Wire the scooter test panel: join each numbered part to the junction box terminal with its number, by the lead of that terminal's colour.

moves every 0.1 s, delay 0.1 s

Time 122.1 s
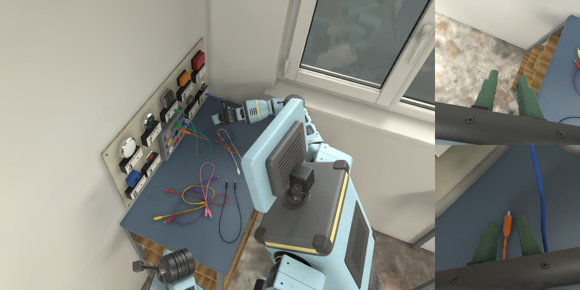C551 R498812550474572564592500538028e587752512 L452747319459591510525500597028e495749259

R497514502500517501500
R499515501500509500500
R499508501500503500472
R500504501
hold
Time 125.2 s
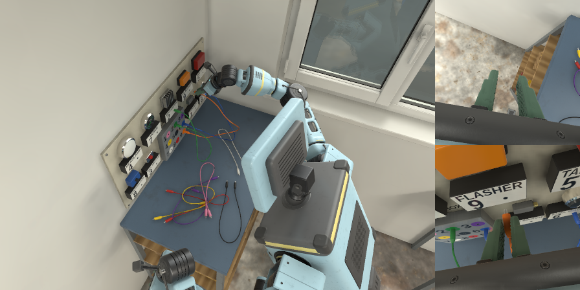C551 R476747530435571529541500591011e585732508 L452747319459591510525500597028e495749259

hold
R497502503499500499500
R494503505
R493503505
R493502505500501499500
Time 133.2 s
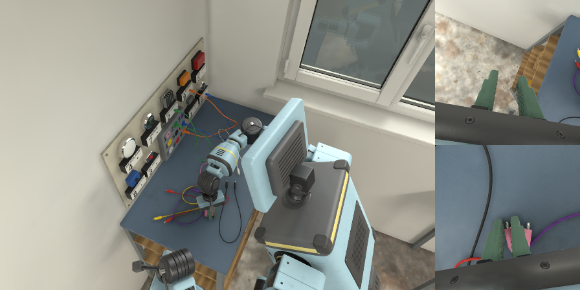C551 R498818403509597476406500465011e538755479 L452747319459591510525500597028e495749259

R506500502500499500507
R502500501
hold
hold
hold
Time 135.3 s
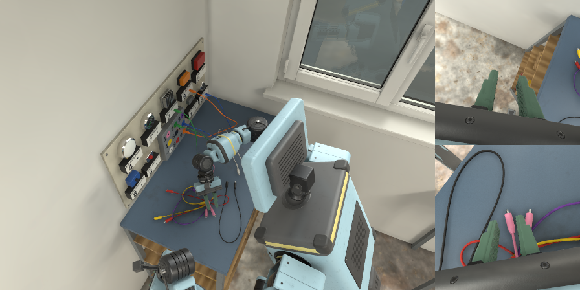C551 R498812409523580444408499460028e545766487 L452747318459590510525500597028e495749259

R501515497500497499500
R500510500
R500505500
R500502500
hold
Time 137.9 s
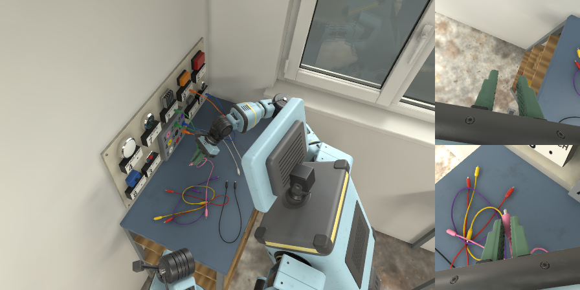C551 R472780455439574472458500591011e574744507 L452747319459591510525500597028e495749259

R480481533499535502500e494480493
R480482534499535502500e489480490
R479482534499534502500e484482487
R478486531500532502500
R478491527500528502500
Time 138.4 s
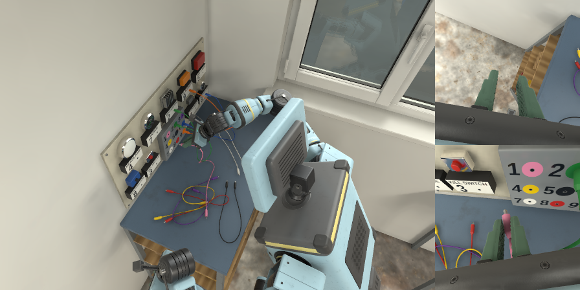C551 R461770473431571513519500598011e567734501 L452747318459591510525500597028e495749259

R479498521500521501500
R482505514500513500500
R490505507500506500500
R497502502
hold
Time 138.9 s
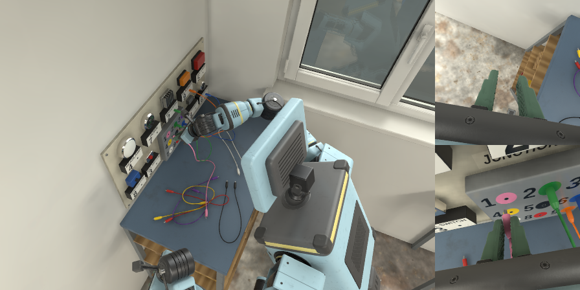C551 R453771479435571529541500591011e559734496 L452747319459591510525500597028e495749259

R501500499500500500500
hold
R500500500
hold
hold
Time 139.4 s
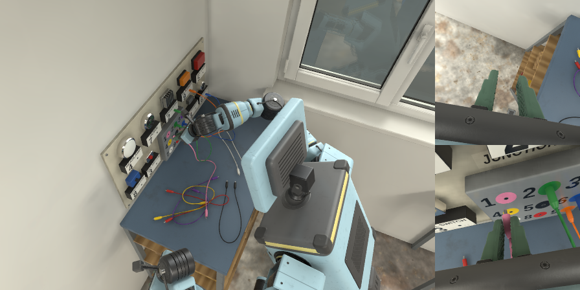C551 R453771479435571529541500591011e559734496 L452747319459591510525500597028e495749259

R497502503500501499500
R495503506499501498500
R493503506
R493501505
R493500504
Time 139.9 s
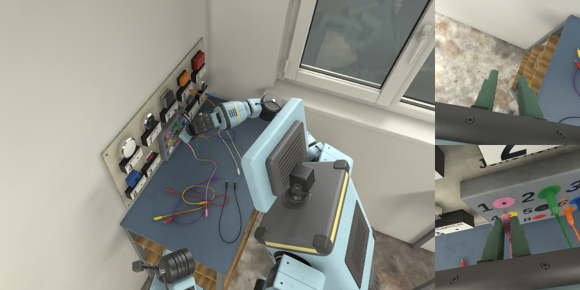C551 R451772482437572529541500591011e557735494 L452747319459591510525500597028e495749259

R493500504
R492501503e495497495
R492500503e494499495
R490500505e493501495
R488501506
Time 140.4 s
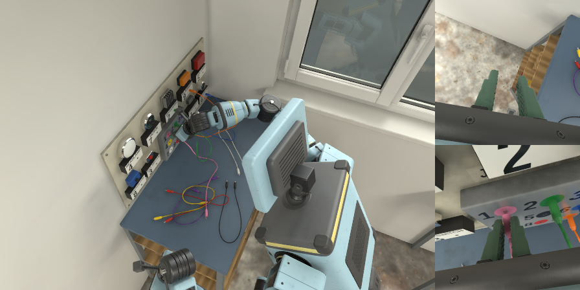C551 R448772483438573528541500591011e555735492 L453747318459590510525500597028e495749259

R489501506
hold
hold
R497501502
R501501501
R501501500
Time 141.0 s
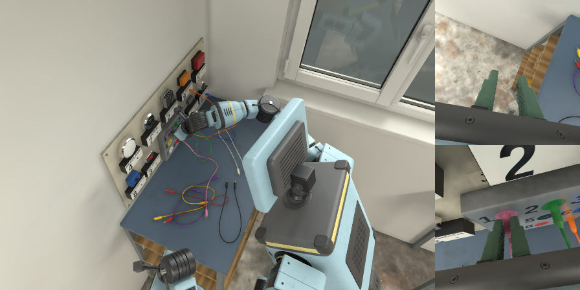C551 R447772483437573528541500591011e555735492 L453747318459590510525500597028e495749259

R501500500
hold
hold
R501500500500500500513
hold
hold
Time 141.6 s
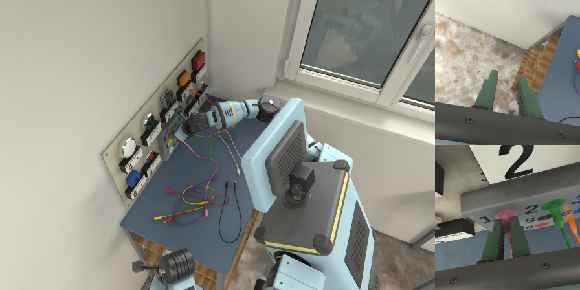C551 R447772483437572528541500591018e555735493 L452747318459591510525500597028e495749259

hold
R504495498500499500504
R511486494500495499500
R522478487500489499500
R532475478499482498500e529490517
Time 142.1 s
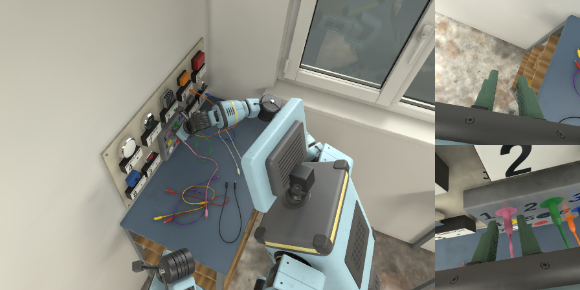C551 R450768481436572525536500593028e559733496 L452747318459591510525500597028e495749259

R536482469499475497500e531494518
R534494461500469497500e526501516
R529508458500467497500
R526517456501466496500
R523524455501466496500
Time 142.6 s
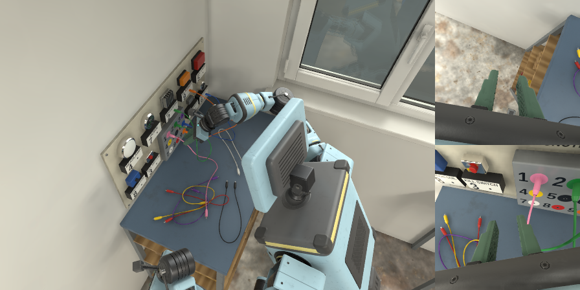C551 R468764463435576491486500599028e571735503 L452747318459590510525500597028e495749259

R521527455501466496500
R519530456501466497490
R518532455502466497500e487518497
R517533456502467497500e482516493
R516534456503467498500e478519490
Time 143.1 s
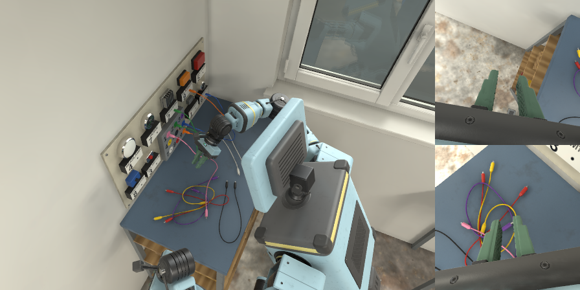C551 R479779439457580458430500571018e566745503 L452747319459591510525500597028e495749259

R517536456503467498500e474519486
R516536456503467498500
R515536458503468499500
R514535461503471500500
R510530470503478500500
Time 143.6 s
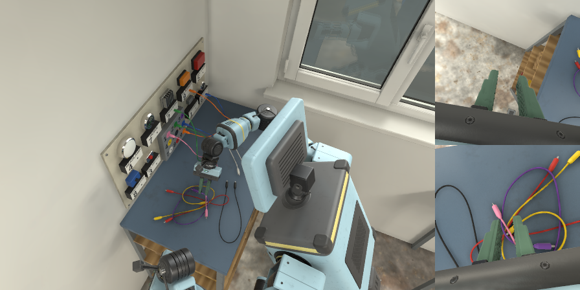C551 R488800413492583445401500513018e551756493 L452747318459591510525500597028e495749259

R506525479502485500500
R502517489501493500500e491506491
R500508495
R499501499500500500500
hold
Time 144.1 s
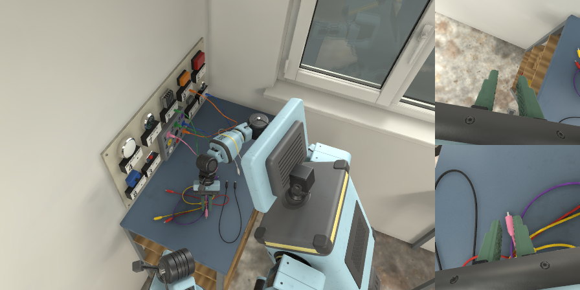C551 R490808407500584446400500499018e547760489 L452747318459591510525500597028e495749259

R500500501
R501505500499499500500
R502512500498498500500
R501517500497498500500
R500517500
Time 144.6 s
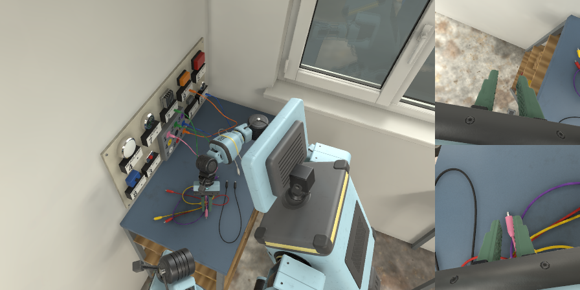C551 R491811407502583445400500497018e547764489 L452747318459590510525500597028e495749259

R501514500
R501508499
R500504500
hold
hold
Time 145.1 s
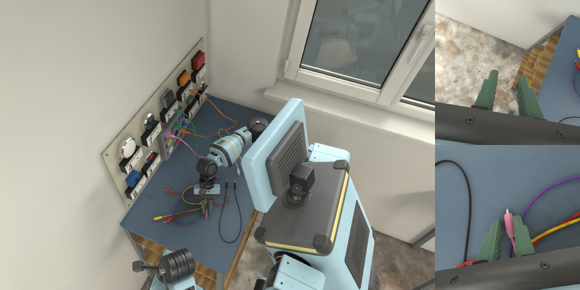C551 R491816407502583444400500497018e547766489 L452747318459591510525500597028e495749259

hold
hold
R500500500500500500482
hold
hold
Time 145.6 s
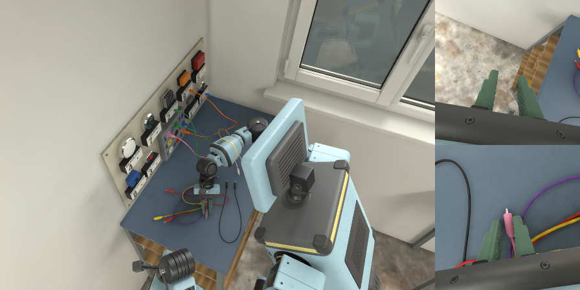C551 R491816407502583444400500497012e547766489 L452747318459591510525500597028e495749259

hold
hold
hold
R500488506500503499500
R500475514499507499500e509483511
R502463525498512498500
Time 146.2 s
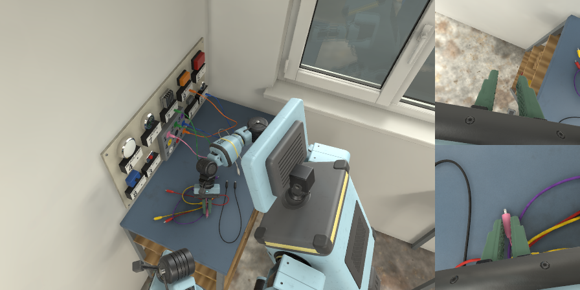C551 R491811410500582443400501501011e549763491 L452747318459591510525500597028e495749259

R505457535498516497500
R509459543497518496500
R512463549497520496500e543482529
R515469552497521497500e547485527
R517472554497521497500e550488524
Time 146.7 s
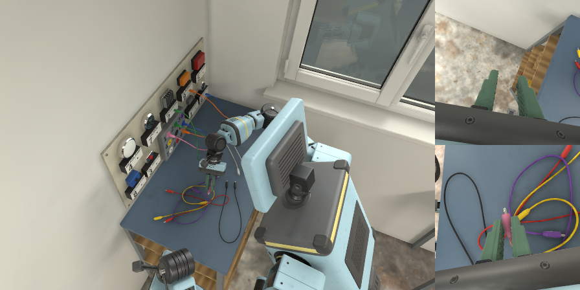C551 R495792430486580442405507532011e570753506 L452747319459591510525500597028e495749259

R518475556496520497500e552494521
R519476556496520497500e551494516
R519479556496521497500e549496512
R519479557496521498500e550497509
R520483558496521499500e547501505
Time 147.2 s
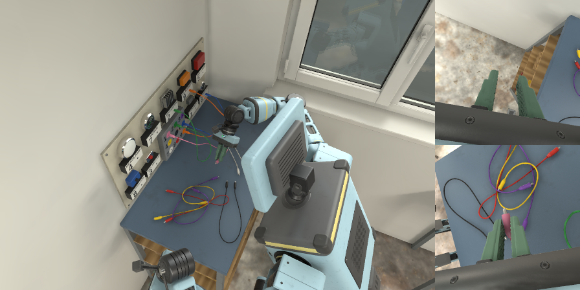C551 R505779461468578446426515565011e597751514 L452747319459590510525500597028e495749259

R519482558496521499500e544500502
R518484559496522499500
R514486560495522499500
R509489562495524500500
R505493562495525500500
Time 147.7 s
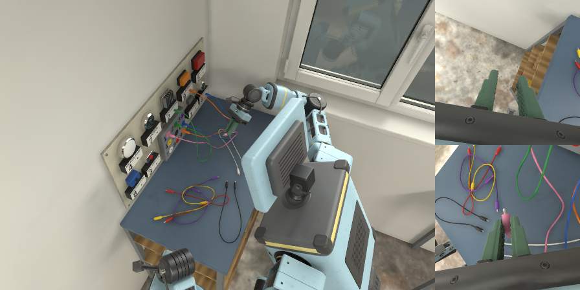C551 R514770493448574457458522588011e617752514 L452747318459590510525500597028e495749259

R498498562495526501500
R489503560495527502500
R478511556495527502500
R469518551495526502500e483499502 Le501500500
R460524541497523502500e474499502
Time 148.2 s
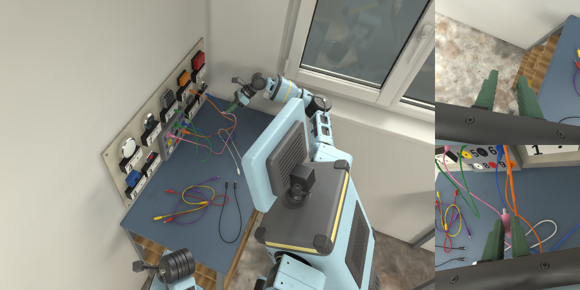C551 R508772525431569480504532595011e616753514 L453747318459590510525500597028e495749259

R454527533498521503500e467502502
R454529524498518502500e463503501
R459527519498514502500
R467521513499511502500
R476516508500508502500
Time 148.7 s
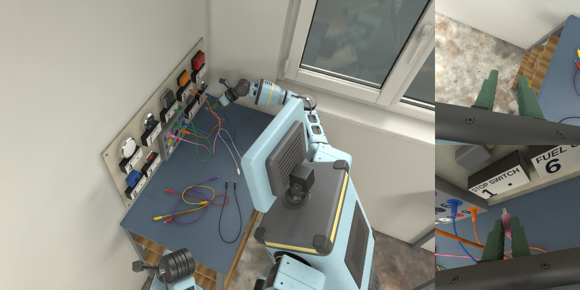C551 R486786541425566501534537587011e599755514 L452747318459591510525500597028e495749259

R487508503
R495503500500501500500
hold
hold
hold
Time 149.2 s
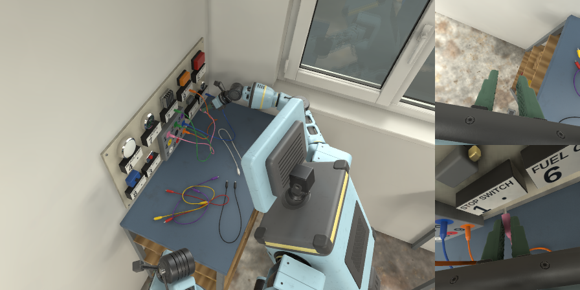C551 R481789542425566505538537585011e596755514 L452747319459590510525500597028e495749259

hold
hold
R499500499
hold
hold
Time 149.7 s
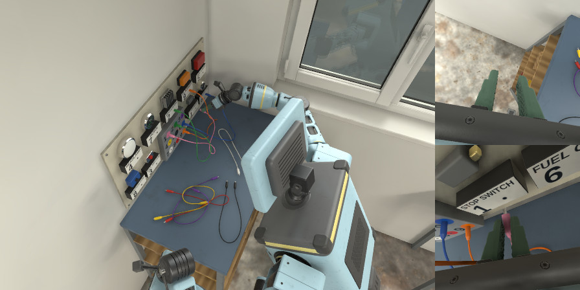C551 R481789542425566505538537585011e595755514 L452747318459591510525500597028e495749259

hold
R498501503496497491500
R496502505492495482500
R494501503493495484500
R494500503496497490500
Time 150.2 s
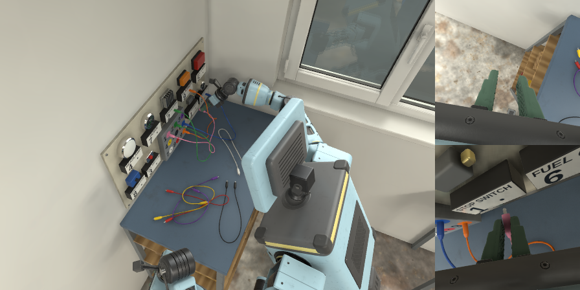C551 R480790543438578495540537584011e582753511 L452747318459591510525500597028e495749259

R495500503498499495500
R494500503
R493500503500500500500
R492500503
R492500504
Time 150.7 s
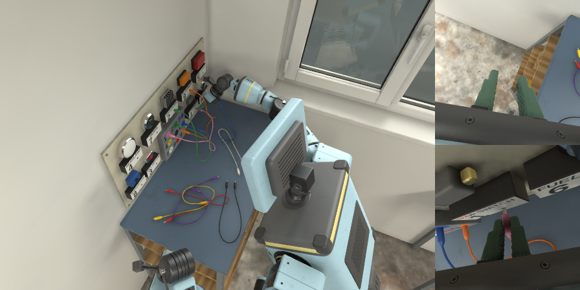C551 R477790545442581492540537584011e573752507 L453747318459590510525500597028e495749259

R489500506
R489502506
hold
hold
hold
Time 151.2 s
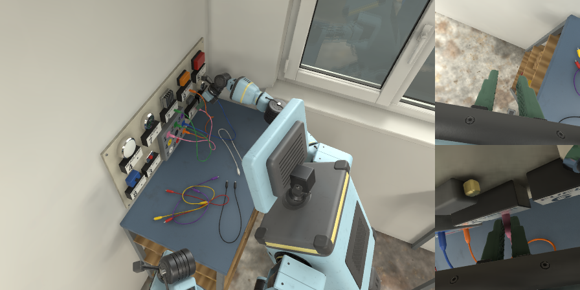C551 R475789546442581491540537584011e568752505 L453747318459590510525500597028e495749259

R495501503
R498501502
R501501500
R502501500
hold
hold
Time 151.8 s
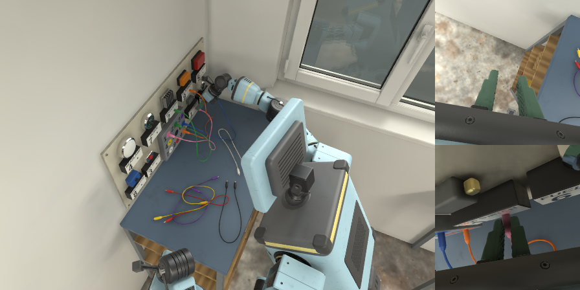C551 R475789546441580493540537584011e571752506 L452747318459591510525500597028e495749259

R501501500500500499513
hold
hold
hold
R501498499500500500504
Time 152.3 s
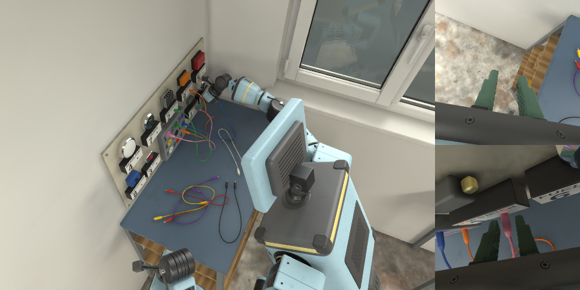C551 R475790546441581493540537584024e571752506 L452747319459591510525500597028e495749259

R507490496501500501500
R515481492502501501500e530489512
R526470487503501501500
R533462482503501501500
R537461478503501500500
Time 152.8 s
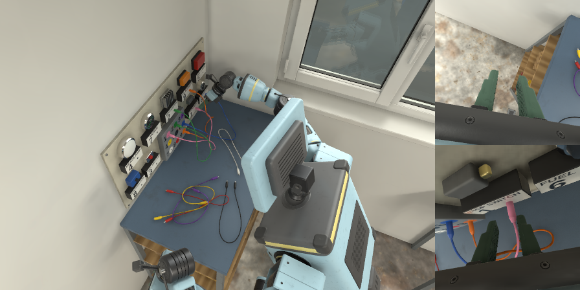C551 R483780541440580496541534585028e588747512 L452747319459591510525500597028e495749259

R537461473504501500500
R533467464505502500500
R528474455505502500500e533494501
R520485447505501501500e524495500
R512496443505501500500e514495499
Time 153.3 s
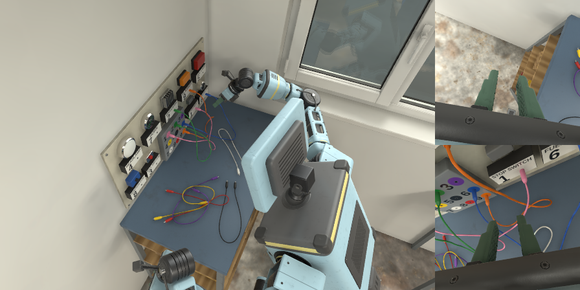C551 R501762522439579506544527586028e608743514 L452747318459591510525500597028e495748259

R504506440505501500500
R497514440505501500500
R491520443505501500500
R488525445504501500500
R486527447503501501500e466494496
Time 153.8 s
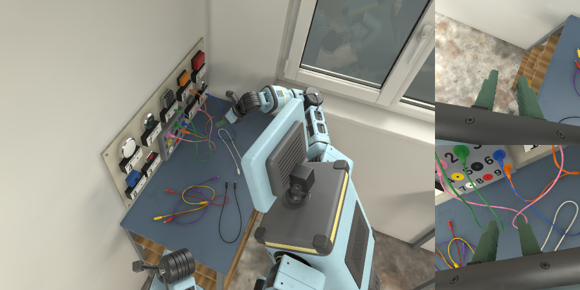C551 R501769491439578516546518587028e601742513 L452747318459590510525500597028e495749259

R484528447503501501500e459492493
R483528448504501500500
R483531449504501500500
R483531450503501500500
R483531450504500500500e444503476
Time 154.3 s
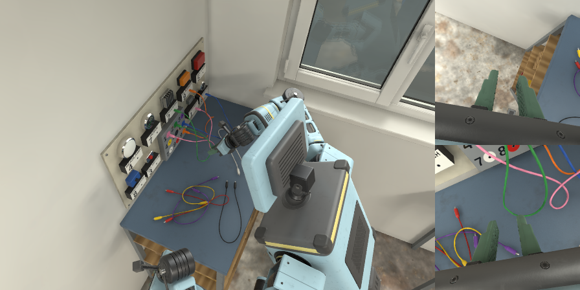C551 R492784463439576522547512587028e575740506 L452747318459591510525500597028e495749259

R482531451504501501500e443503469
R482532453505501501500
R483532458505501500500
R484530466505501500500
R487526480505501501500e472513473
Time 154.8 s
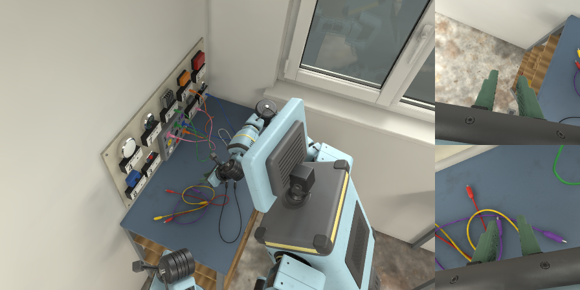C551 R483801438439573530549505587028e547746488 L452747318459591510525500597028e495749259

R490521493505500501500e484509483
R494511499503500500500e493503492
R498503500501500500500e498502498
Re500501500
hold
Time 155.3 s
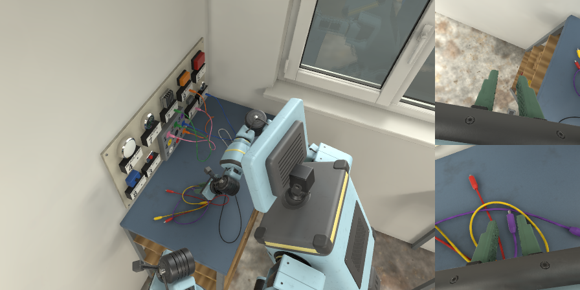C551 R479809435439571535549500587028e543749483 L452747318459591510525500597028e495749259

R499501501
R495509505500499500500
R492515508500498500500
R493517507
R496514503
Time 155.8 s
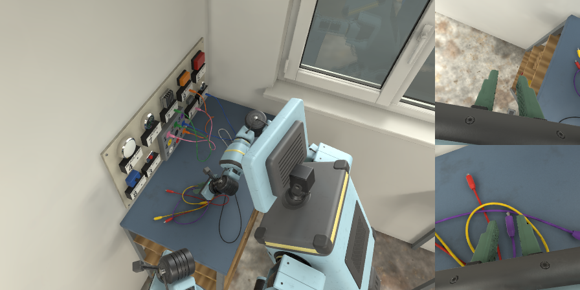C551 R477813437438571534548500588028e543752484 L452747319459591510525500597028e495749259

R499510501
R500506500
hold
hold
R500500500500500500472
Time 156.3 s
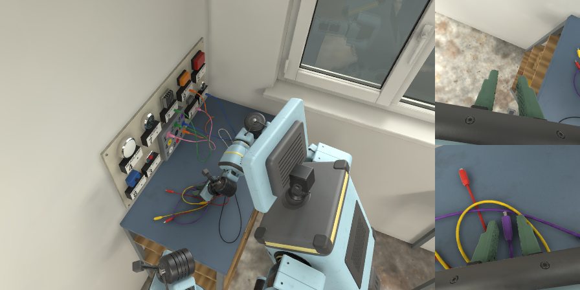C551 R476817437438571534548500588028e543754484 L452747318459591510525500597028e495749259

hold
hold
hold
hold
hold
R506488498500499500500e502489501
